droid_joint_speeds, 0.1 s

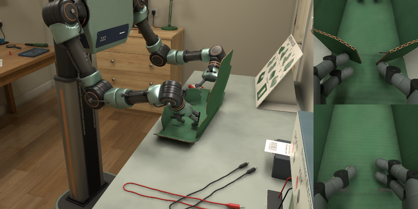R joints 15 -7 91 36 -101 2, 498 -38 23, 2 67 -74, 99 10 12, 29, tips 0 -24 145, 12 23 147, -12 22 146. L joints 11 24 91 72 -95 13, 483 207 37, 5 -74 -67, -100 -7 0, 40, tips 0 27 144, 12 -34 146, -12 -27 146. Torso joints 732. Base. Camera 925 -1102 601, -43 81 -41, 88 47 0

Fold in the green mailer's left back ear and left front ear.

[0.00, 0.00, 0.00, 0.00, 0.00, 0.00, 0.72, 0.000, 0.000, 0.000, 0.000, 0.000, 0.000, 0.000, 0.000, 0.000, 0.00, 0.00, 0.00, 0.00, 0.00, 0.00, 0.57, 0.000, 0.027, 0.001, 0.000, -0.028, 0.003, 0.000, -0.022, -0.002, 0.000, 0.000, 0.000, 0.00]
